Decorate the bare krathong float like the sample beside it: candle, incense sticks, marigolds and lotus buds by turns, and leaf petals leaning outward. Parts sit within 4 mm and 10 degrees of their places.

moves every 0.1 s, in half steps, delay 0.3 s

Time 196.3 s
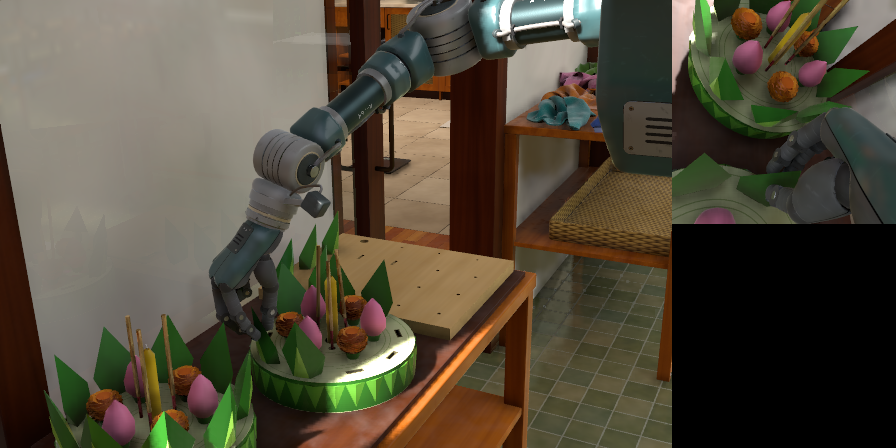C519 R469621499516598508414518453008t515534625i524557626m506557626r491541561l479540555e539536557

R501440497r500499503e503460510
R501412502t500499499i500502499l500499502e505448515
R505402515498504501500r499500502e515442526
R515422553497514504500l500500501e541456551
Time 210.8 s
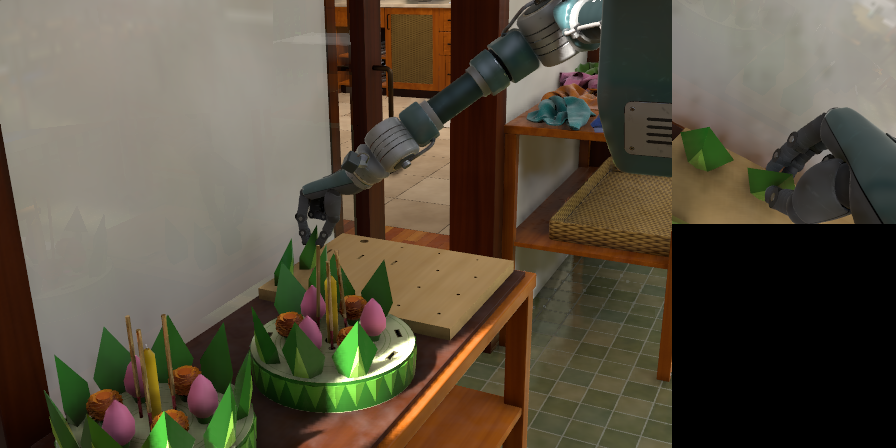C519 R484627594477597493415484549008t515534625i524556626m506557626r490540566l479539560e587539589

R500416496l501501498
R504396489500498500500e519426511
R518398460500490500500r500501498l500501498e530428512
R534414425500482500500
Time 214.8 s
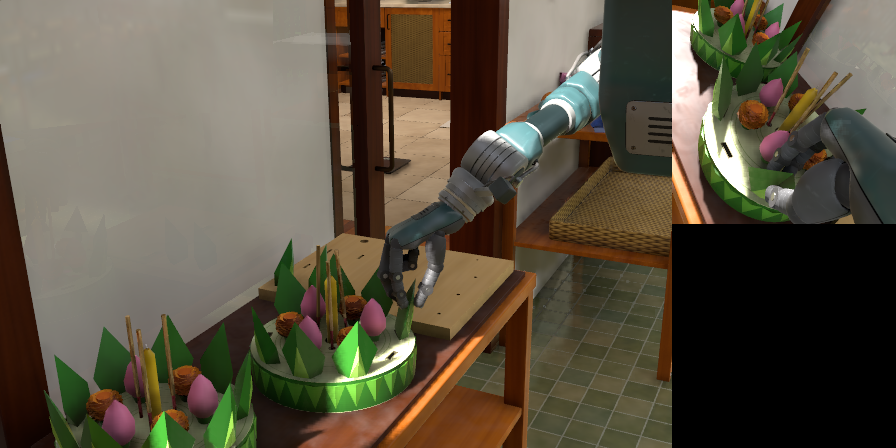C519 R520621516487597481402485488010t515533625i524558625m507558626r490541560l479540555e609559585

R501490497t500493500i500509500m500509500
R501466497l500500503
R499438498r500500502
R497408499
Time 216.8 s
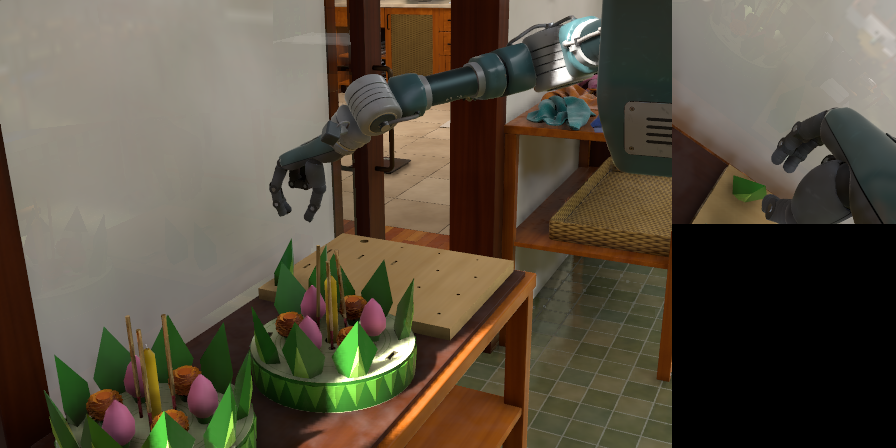C519 R476608576486599506413485547028t515525625i524568625m507569626r490540566l479539560e585552585

hold
R501500497
hold
hold
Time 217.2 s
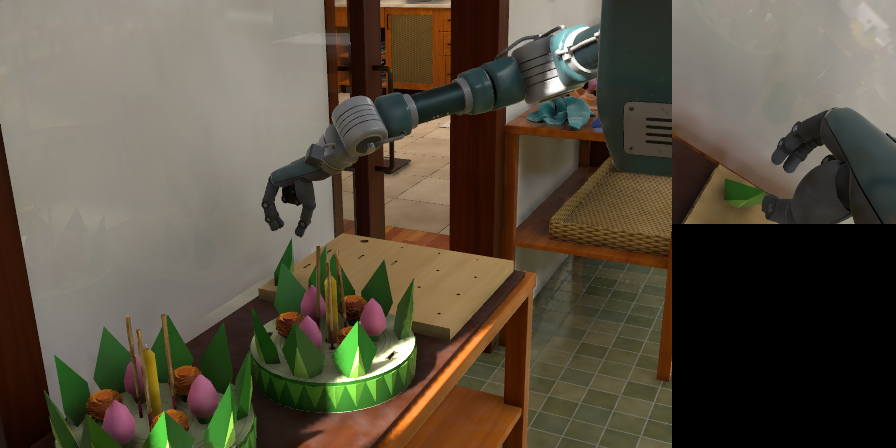C519 R475615578486599508414484548028t515525625i524568625m507569626r490540566l479539560e583555583

hold
R499526494500502500500t500503499m499498499
R498550492t501508498i500497499m499496498l500500499
R499560494t500503500i500498500m500497500l500500499
R499548498t500503500m500499500
R501530497t501508498i499496499m500496499r500501498l500500498
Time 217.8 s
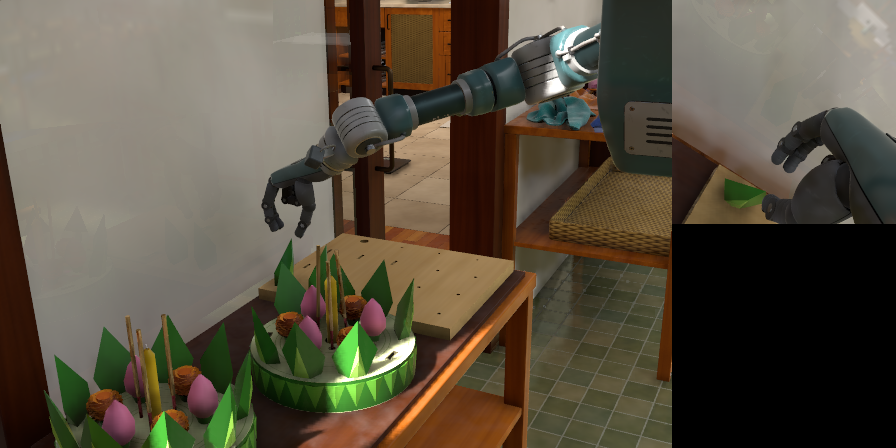C519 R474620577486599508414484549024t515528624i524568625m506567625r490540566l479539560e582557582

Rt500499500i500501500m500499500r500500501l500500501
Ri500499501m500501501l500500501
Rm500502501
Ri500499500
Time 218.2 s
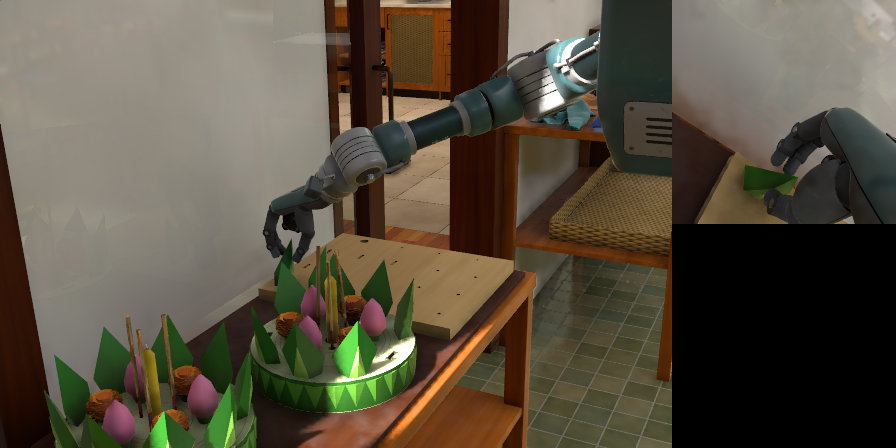C519 R474627577486599508414484549015t516534623i523565625m506564624r491540565l479539558e581561580

Rt500501501i500496500m500497500
Rt500504501i500494500m500495500
Rt500505500m500495500
Rt500506500i500493500m500495500
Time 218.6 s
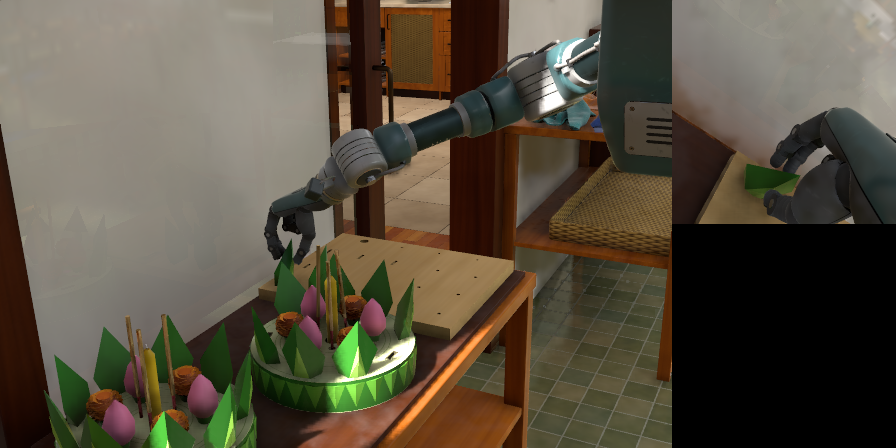C519 R474627577486599508414484549020t515529624i524564626m506565625r491540566l479539560e581560580

Rt500506500i500493500m500495500
Rt500505500i500493500m500495500
Rt500500499i500498499
Rt500507498i499495498m500498499r499500499l500500499
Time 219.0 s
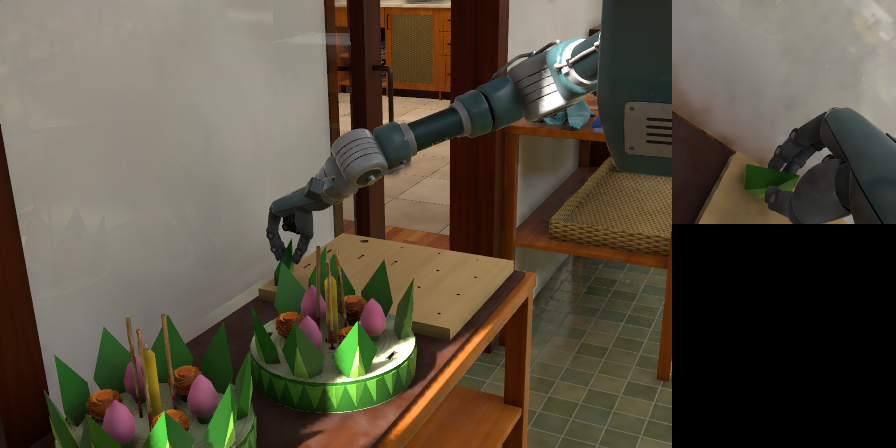C519 R474627577486599508414484549009t515534625i524558626m506559626r491540566l479539560e581560580

R501496497i499496498r500500497l500500498
R501474497t501508498r500500497l500500497
R502448495r500500497
R505420487r500501498l501501498
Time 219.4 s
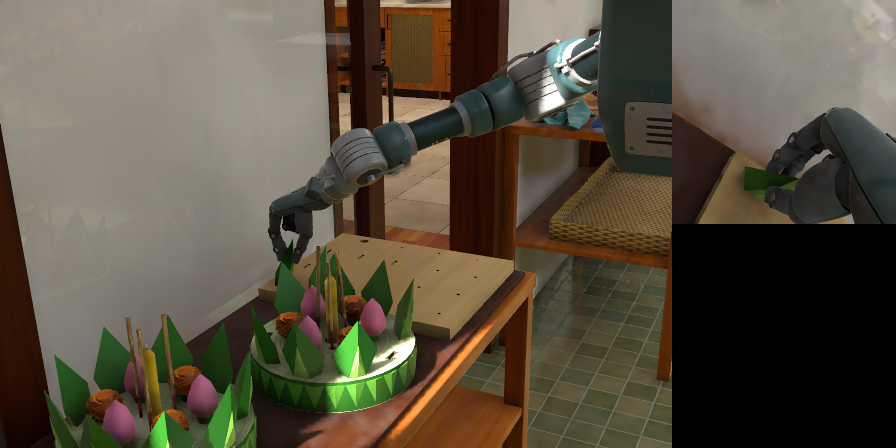C519 R474627577486599508414484549007t515534625i524555626m506557626r490540566l479539559e581560580

R509404469
R517406440500502500500
R525418412m500497498r500501498l500500499
R531428395500502500500
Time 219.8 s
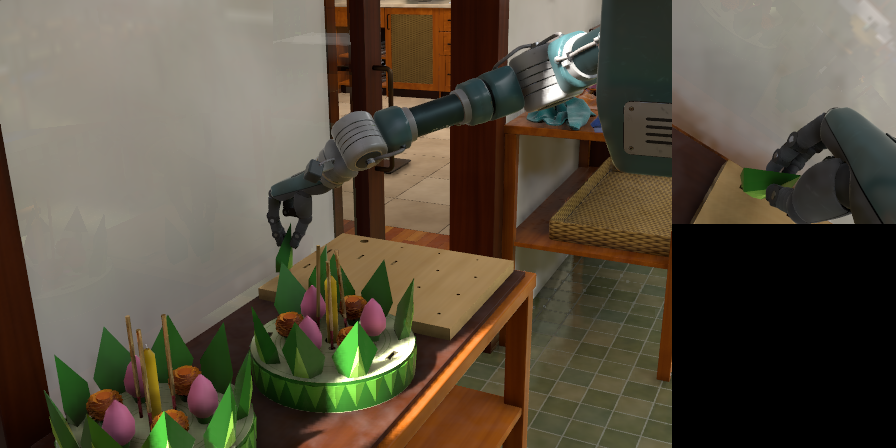C519 R475615576486599509414484549006t515535625i524555626m506558626r490540562l479540556e583554584

R535432391
R541436393
R547440392499502498500
R554444393
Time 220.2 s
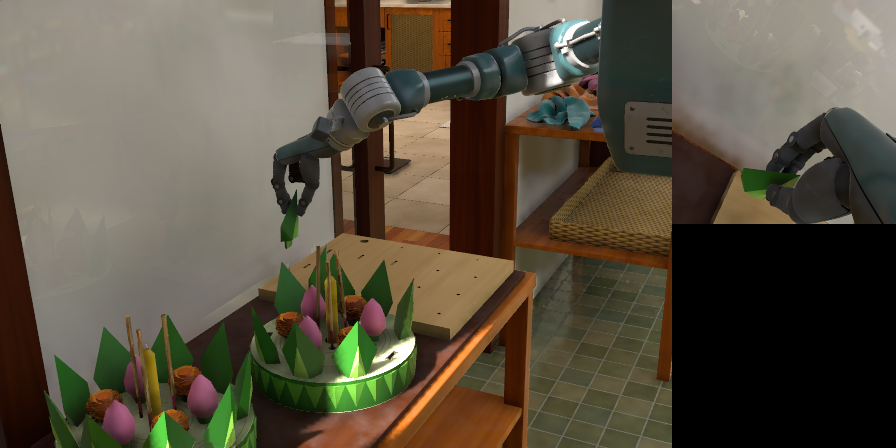C519 R481598557486599509415483550006t515535625i524555626m507557625r490541561l479540555e581551584

R557444394
R561448394e446478480
R563450393e429442479
R568456393e418416474
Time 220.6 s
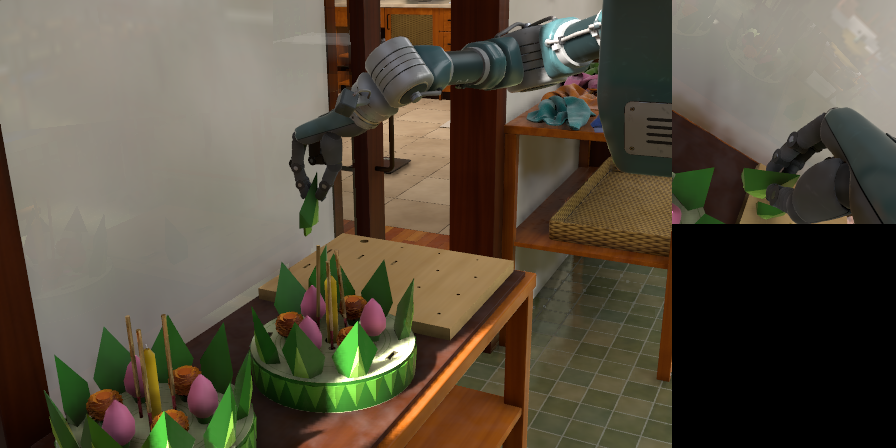C519 R493584533486599508416483551006t515536625i524555626m507557625r490541560l479540555e573550581

R570468394e411408459
R569498397e408418441
R564532404499502498500e410434426
R544576431
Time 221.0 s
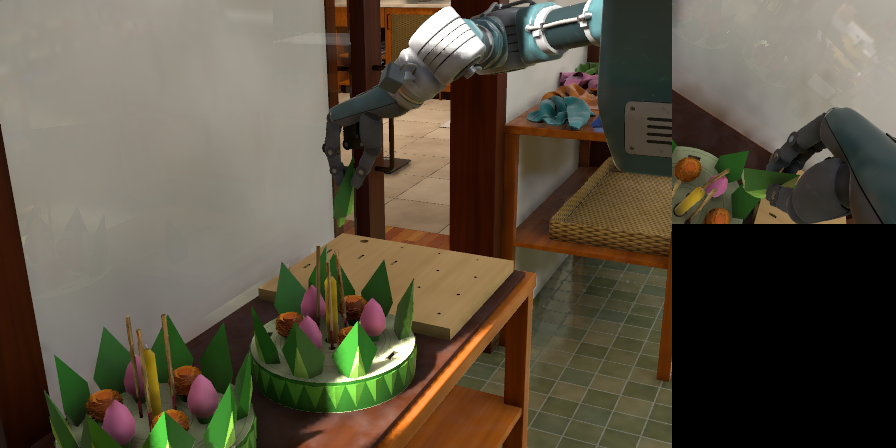C519 R505575514485599509416483551006t515536625i524555626m507557625r490541560l479540555e556535575

R523608464e455486449
R511622490e473504464
R504612498e488534479
R503588496
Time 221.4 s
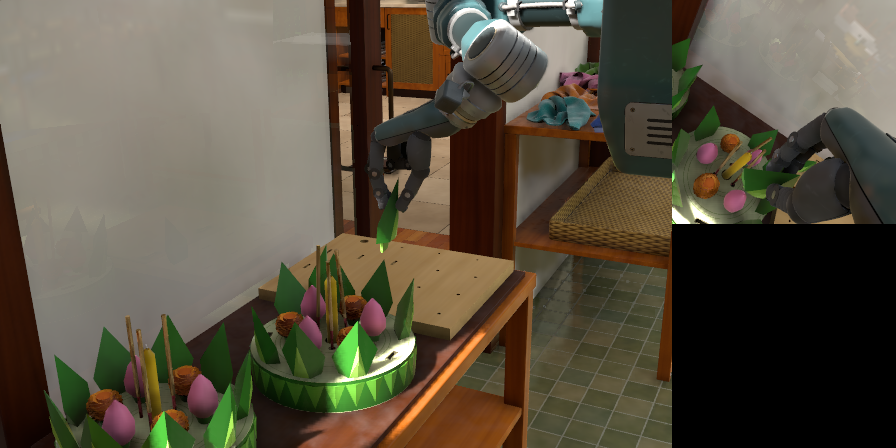C519 R516585498486599508416484551006t515536625i524555626m507557625r490541560l479540555e542529561

R501558497
R501528497
hold
hold
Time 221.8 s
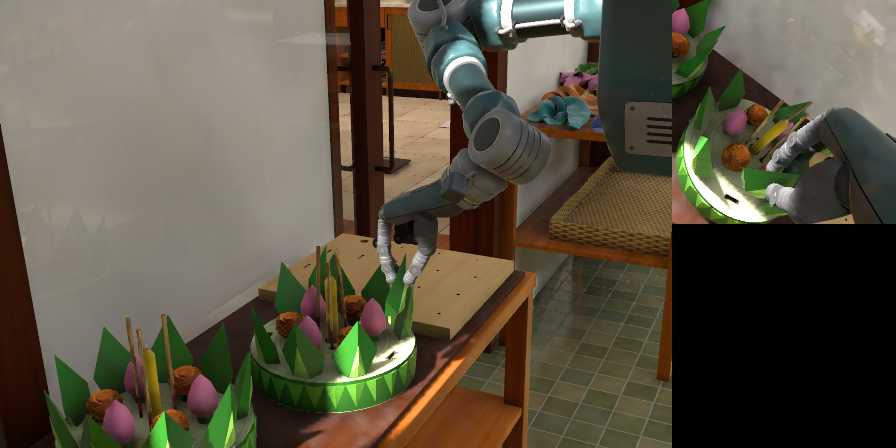C519 R517608498486599508416484552006t515536625i524555626m507557625r490541560l479540555e540536558

R501500497t502506499
R501500497501502502500
R501506497499514503500
R500514496496524504500
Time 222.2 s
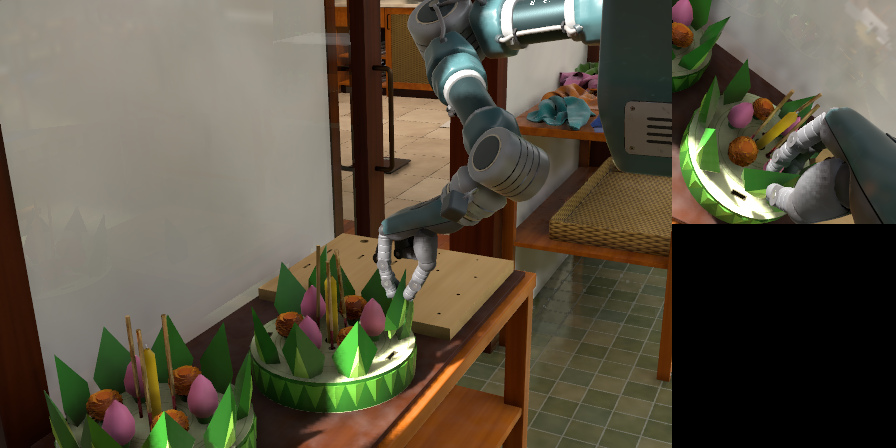C519 R517609498486599508416484551006t515536625i524555626m507557625r490541560l479540555e540536558

R500524496496522504500
R501532497497512504500
R501534497
R501532497
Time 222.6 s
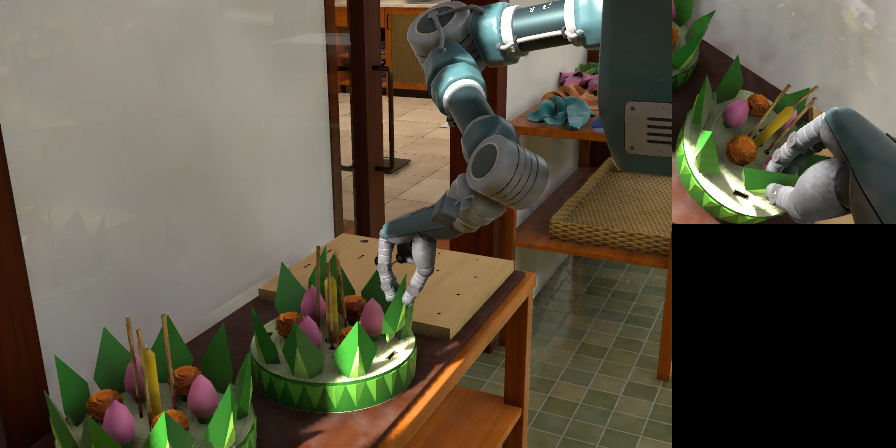C519 R517612497485599508423483562006t515536625i524555626m507557625r490541560l479540555e540542556

R501530497
R501526497
hold
R501504497
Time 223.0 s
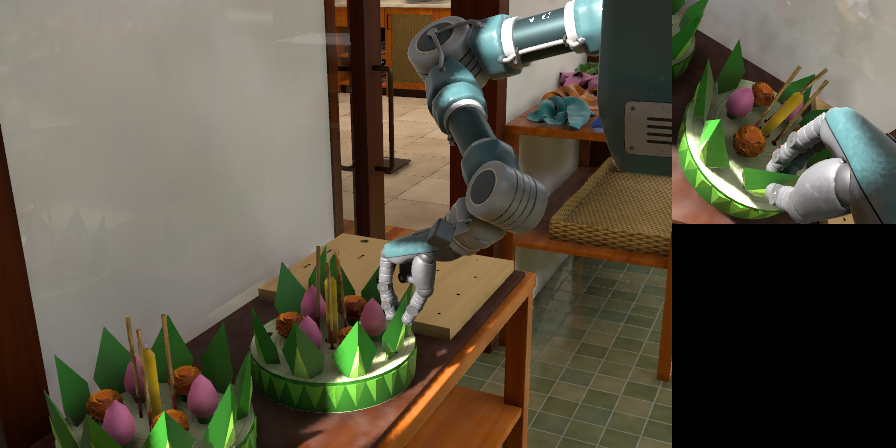C519 R516619497484598507425483564006t515536625i524555626m507557625r490541560l479540555e540546554

R501500497
hold
Rt501504498i499498499m500498499
Rt500501500i500499500m500499500
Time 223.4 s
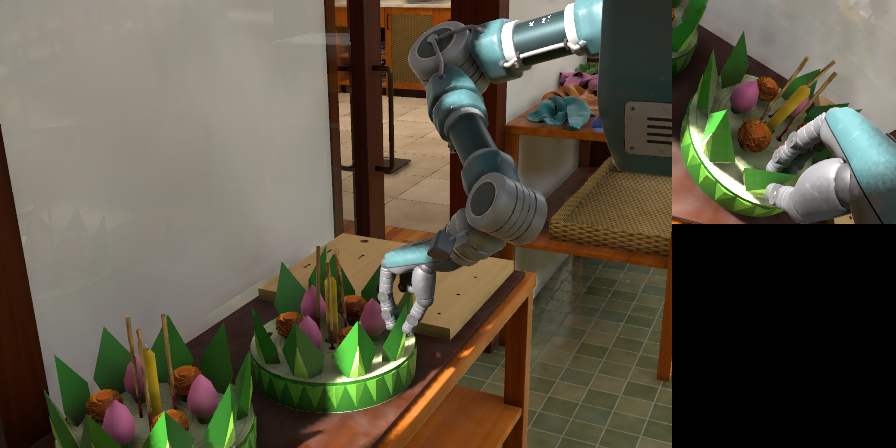C519 R516621497484598507425483563006t515536625i524555626m507557625r490541560l479540555e540547554

R501502497t500499500i500501500m500501500
Rt500499500i500501500m500502500
R501500497t500499500i500502500m500502500
R501496497t500498500i500503500m500503500
Rt500495500i500507500m500505500r500500501l500500501
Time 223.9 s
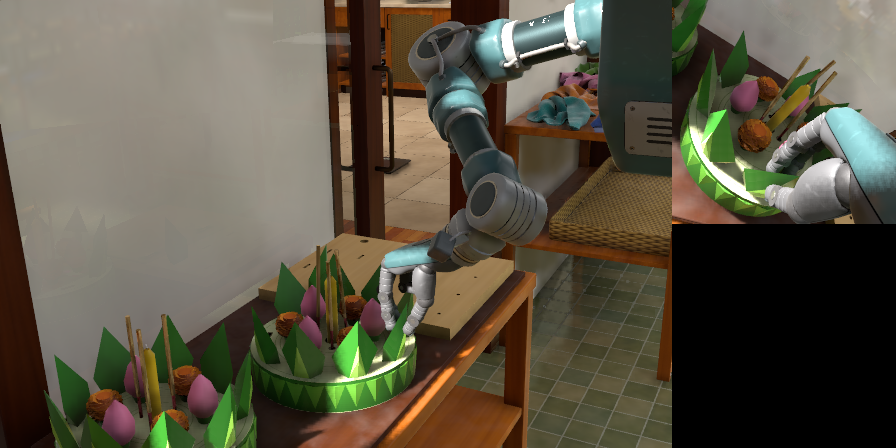C519 R517621497484598507425483563009t515534625i524556626m507559625r490541560l479540555e540547554

R501496497t500491500i500512500m500510500r500500502l500500502
R501490497t500493499i500509499m500508500l500499503
R501466497m500504500r500500502
R501438497r499500502l500500502
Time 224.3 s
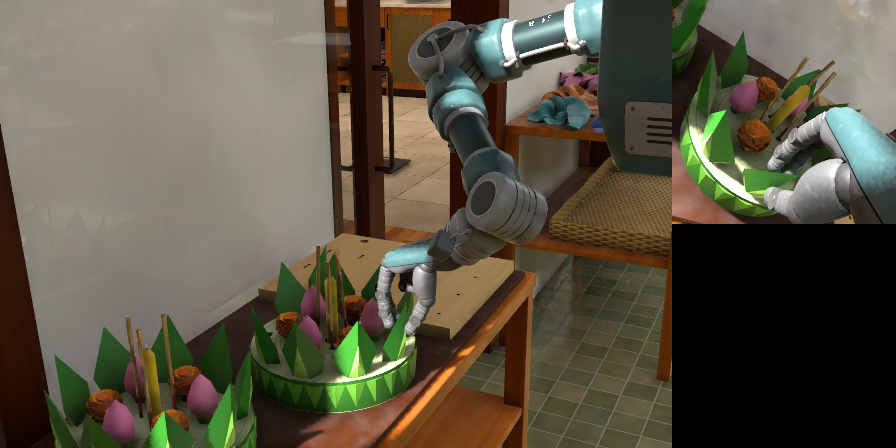C519 R517620497484598507425483563019t515529625i524563626m507564625r491541561l479540556e540547554

R499408498l500500502
R496392502499506498500r500500502e484400504
R489404523498532496500e482386495
R480430546497560495500r500499501
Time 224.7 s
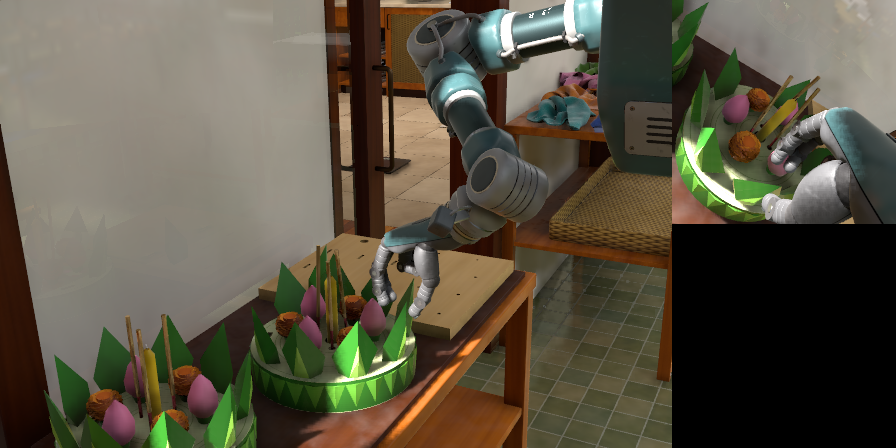C519 R517608497484598507425483563028t515525624i524568625m507569625r490541564l478539559e539540556

R474460560495578494500r500499501
R472484570492584493500
R472502570491584495500
R474508569492584497500
